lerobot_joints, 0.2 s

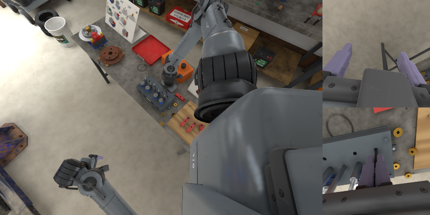R joints -23 81 -42 96 -25 -12 39, 158 -528 136, 1 2 -100, -76 65 0, 7. L joints 18 -7 -37 86 21 -106 17, 463 -7 301, 0 0 -100, 0 -100 0, 94. Torso joints 772. Base. Head -85 68. Camera 165 -57 1020, 3 -37 -93, -100 -9 0
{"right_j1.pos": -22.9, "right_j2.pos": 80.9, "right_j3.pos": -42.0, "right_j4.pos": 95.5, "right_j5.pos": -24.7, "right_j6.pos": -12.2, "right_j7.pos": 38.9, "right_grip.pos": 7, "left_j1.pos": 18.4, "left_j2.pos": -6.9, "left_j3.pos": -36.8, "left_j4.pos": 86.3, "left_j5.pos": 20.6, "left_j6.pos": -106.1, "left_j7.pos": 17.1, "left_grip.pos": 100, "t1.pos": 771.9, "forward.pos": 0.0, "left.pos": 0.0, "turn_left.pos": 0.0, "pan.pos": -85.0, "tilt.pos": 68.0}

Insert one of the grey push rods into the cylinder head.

{"right_j1.pos": -21.8, "right_j2.pos": 78.1, "right_j3.pos": -42.0, "right_j4.pos": 92.9, "right_j5.pos": -25.2, "right_j6.pos": -12.4, "right_j7.pos": 36.9, "right_grip.pos": 0, "left_j1.pos": 18.4, "left_j2.pos": -6.9, "left_j3.pos": -36.8, "left_j4.pos": 86.3, "left_j5.pos": 20.6, "left_j6.pos": -106.1, "left_j7.pos": 17.1, "left_grip.pos": 100, "t1.pos": 772.0, "forward.pos": 0.0, "left.pos": 0.0, "turn_left.pos": 0.0, "pan.pos": -85.0, "tilt.pos": 68.0}
